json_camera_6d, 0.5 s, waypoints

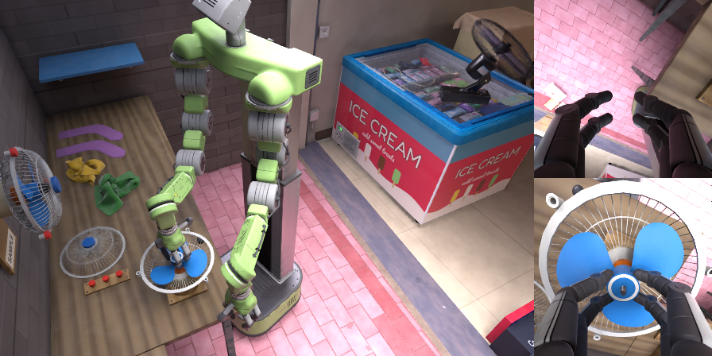R -312 273 1228, 0 74 67, 75 44 -49, 26, tips 19 -20 146, 18 22 145, -18 21 146, -18 -20 146. L -77 431 1114, 0 73 68, -78 -43 46, 30, tips 18 23 147, 18 -23 147, -18 -23 146, -18 23 147. Base. Camera 1196, 0 -74 -68
{"right": {"position": [-0.312, 0.273, 1.228], "rotation": [0.661, -0.505, 0.555, 0.750, 0.443, -0.491], "gripper": 0.026, "thumb": [0.019, -0.020, 0.146], "index": [0.018, 0.022, 0.145], "middle": [-0.018, 0.021, 0.146], "ring": [-0.018, -0.020, 0.146]}, "left": {"position": [-0.077, 0.431, 1.114], "rotation": [-0.628, 0.530, -0.570, -0.778, -0.428, 0.460], "gripper": 0.030, "thumb": [0.018, 0.023, 0.147], "index": [0.018, -0.023, 0.147], "middle": [-0.018, -0.023, 0.146], "ring": [-0.018, 0.023, 0.147]}, "base": [0.000, 0.000, 0.000]}

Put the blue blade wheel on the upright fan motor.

{"right": {"position": [-0.312, 0.274, 1.230], "rotation": [0.661, -0.507, 0.554, 0.751, 0.445, -0.488], "gripper": 0.039, "thumb": [0.019, -0.029, 0.147], "index": [0.018, 0.030, 0.147], "middle": [-0.018, 0.029, 0.146], "ring": [-0.018, -0.028, 0.146]}, "left": {"position": [-0.077, 0.431, 1.114], "rotation": [-0.628, 0.530, -0.570, -0.778, -0.428, 0.460], "gripper": 0.030, "thumb": [0.018, 0.023, 0.147], "index": [0.018, -0.023, 0.147], "middle": [-0.018, -0.023, 0.147], "ring": [-0.018, 0.023, 0.147]}, "base": [0.000, 0.000, 0.000]}
